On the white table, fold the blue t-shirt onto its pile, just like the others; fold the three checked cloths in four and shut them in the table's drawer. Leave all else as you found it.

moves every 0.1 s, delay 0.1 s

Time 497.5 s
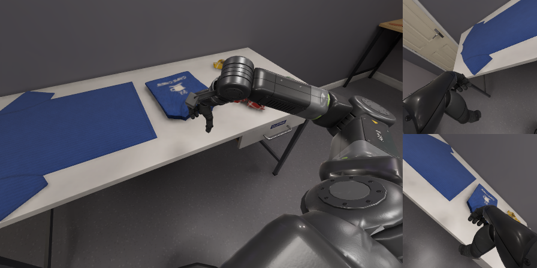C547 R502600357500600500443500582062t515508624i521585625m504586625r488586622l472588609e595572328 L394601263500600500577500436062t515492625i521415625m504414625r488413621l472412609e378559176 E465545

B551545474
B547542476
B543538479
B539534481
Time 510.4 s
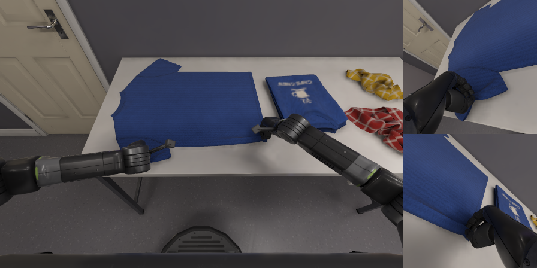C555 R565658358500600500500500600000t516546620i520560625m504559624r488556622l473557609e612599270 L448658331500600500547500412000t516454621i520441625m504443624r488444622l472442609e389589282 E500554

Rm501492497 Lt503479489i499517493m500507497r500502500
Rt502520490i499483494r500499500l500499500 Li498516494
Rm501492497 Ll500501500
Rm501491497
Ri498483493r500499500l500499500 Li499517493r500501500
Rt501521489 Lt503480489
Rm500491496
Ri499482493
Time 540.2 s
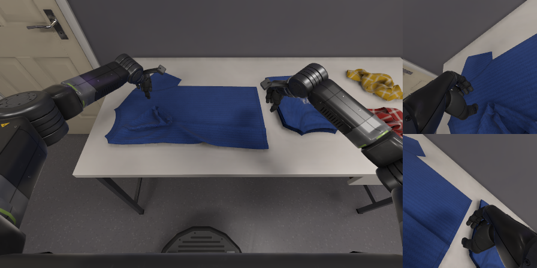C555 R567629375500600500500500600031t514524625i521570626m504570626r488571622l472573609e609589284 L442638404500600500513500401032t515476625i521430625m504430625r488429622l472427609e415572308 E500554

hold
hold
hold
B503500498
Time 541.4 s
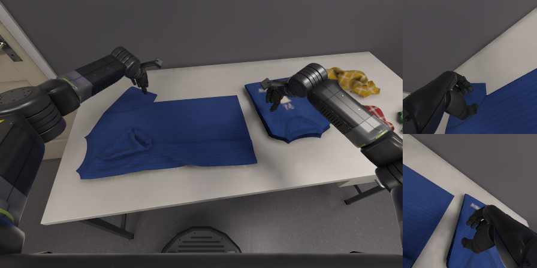C555 R568630375500600500500500600031t514524625i521570626m504570626r488571622l472573609e609589282 L440635405500600500518500402032t515476625i521430625m504430625r488429622l472427609e414570304 E500554

B541499465
B531499473
B519500484
hold
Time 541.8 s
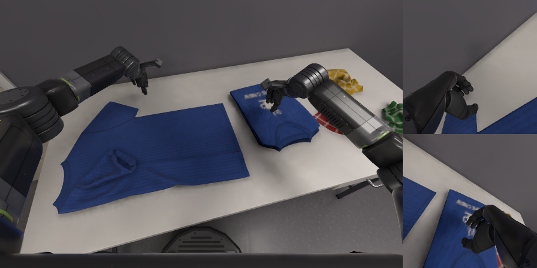C555 R567630374500600499500501600031t514524625i521570626m504570626r488571622l472573609e609589281 L440635404500600499518499402032t515476625i521430625m504430625r488429622l472427609e413569305 E500554

hold
hold
hold
hold
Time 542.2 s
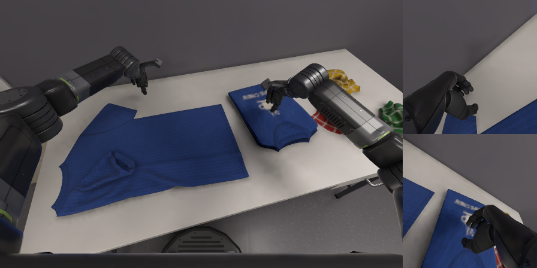C555 R568629375500600500500500600031t514524625i521570626m504570626r488571622l472573609e610589284 L440634405500600500518500402032t515476625i521430625m504430625r488429622l472427609e413570309 E500554

hold
hold
hold
hold
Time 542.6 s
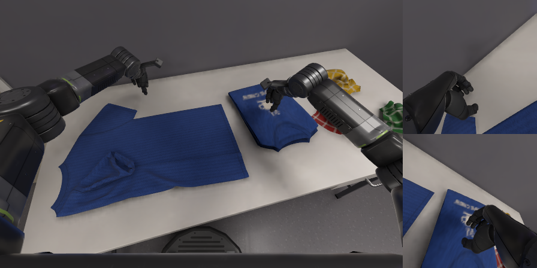C555 R567629375500600500500500600031t514524625i521570626m504570626r488571622l472573609e609589283 L440635405500600500518500402032t515476625i521430625m504430625r488429622l472427609e414570308 E500554

R499499498 L500499498e503506500
R499506500e493516500 L501506499e505523497
R499515500e488532499 L501516499e507542495
R500523499e487542498 L499524498e509552494
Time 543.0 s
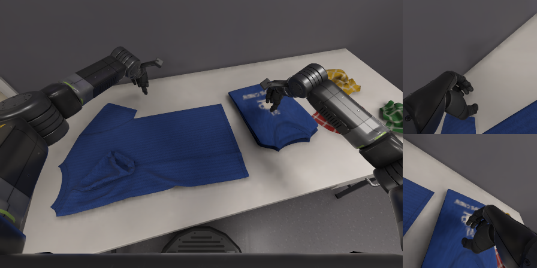C555 R567630376500600500500500600031t514524625i521570626m504570626r488571622l472573609e608589284 L440635405500600500517500402032t515476625i521430625m504430625r488429622l472427609e415572308 E500554

R500522499e488540498 L498523499e510550495
R500517499e489536500 L500518499e511544496
R499509499e489526500 L500509499e512533497
Re492514500 Le511518498
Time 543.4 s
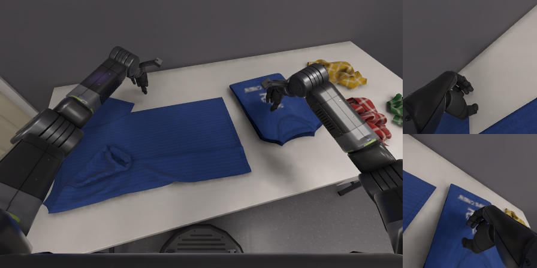C555 R567629374500600500500500600031t514524625i521570626m504570626r488571622l472573609e604596281 L440634404500600500517500402032t515476625i521430625m504430625r488429622l472427609e418582305 E500554

R500498499 L499498499
hold
hold
hold
R483500507500497500500 L486500498501497500500
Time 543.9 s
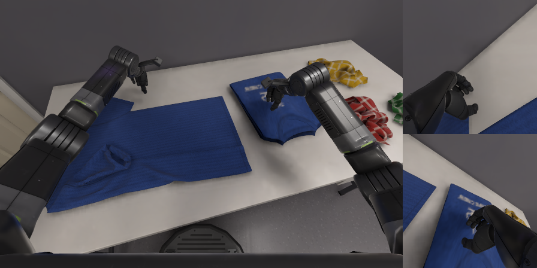C555 R567629374500600500500500600031t514524625i521570626m504570626r488571622l472573609e602600281 L440634404500600500518500402032t515476625i521430625m504430625r488429622l472427609e420587304 E500554

R467502514500494500500 L471500496501494500500
R457502519500492500500 L461501495501493500500
R458502518500492500500 L462501495502493500500
R459502518501492500500 L464501495502493501500
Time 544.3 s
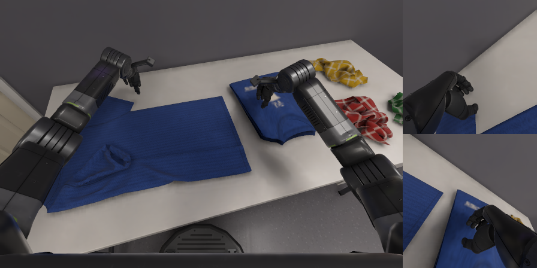C555 R557630379500600499493501600031t514524625i521570626m504570626r488571622l472573609e595600287 L430635403500600501524501403032t515476625i521430625m504430625r488429622l472427609e416587302 E500554

R460502517501492500500 L465500495502493501500
R461502518501492500500 L464501495501493501500
R461504518500492500500 L464502495501494500500
R462510517501493500500 L464505495501495500500
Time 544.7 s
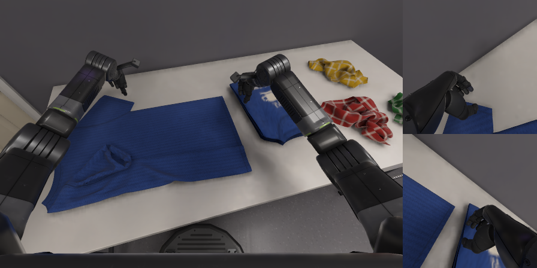C555 R541631387500600500482500598031t514524625i521570626m504570626r488571622l472573609e583598295 L416635401499600503533504406032t515476625i521430625m504430625r488429622l472427609e410588298 E500554

R464515516501495500500 L464508495501496500500
R469521514 L465513494
R472523513 L467514494501499501500
R483516508 L479509495
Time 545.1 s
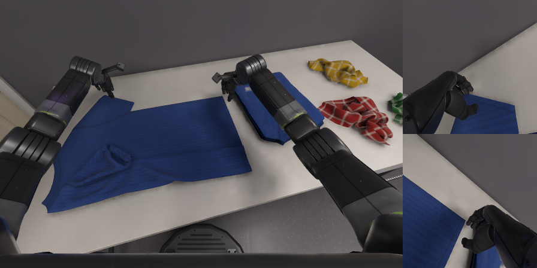C555 R526637394500600499474501597031t514524625i521570626m504570626r488571622l472573609e570596301 L401639400499600504538504408032t515476625i521430625m504430625r488429622l472427609e406588296 E500554

R495506502
L501498499
L502498499500500500500
hold
